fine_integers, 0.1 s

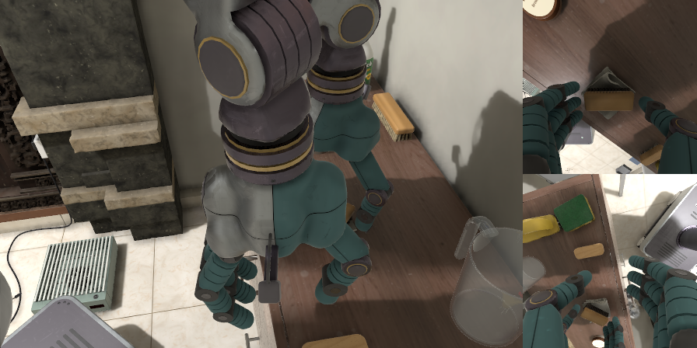R 362 -537 135, 5 -4 -100, -54 84 -6, 79, tips 0 -55 232, 37 53 234, 0 52 235, -37 53 234. L 597 -468 64, 0 0 -100, 0 -100 0, 130, tips 0 80 232, 37 -77 234, 0 -78 235, -37 -77 234. Camera 97 -714 631, 58 46 -67, 59 -81 -4
36211,-53663,13505,-8772,29794,-804,7929,0,-5516,23178,3685,5251,23434,0,5243,23471,-3685,5253,23426,59699,-46790,6422,-31405,76,-38,12981,0,8015,23205,3685,-7703,23434,0,-7796,23486,-3685,-7747,23440

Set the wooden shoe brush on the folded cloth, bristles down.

36176,-53674,13504,-8764,29791,-806,7956,0,-5555,23143,3685,5260,23427,0,5311,23429,-3685,5301,23414,59614,-46685,8690,-31393,75,-10,12983,0,8061,23193,3685,-7745,23413,0,-7787,23488,-3685,-7721,23412
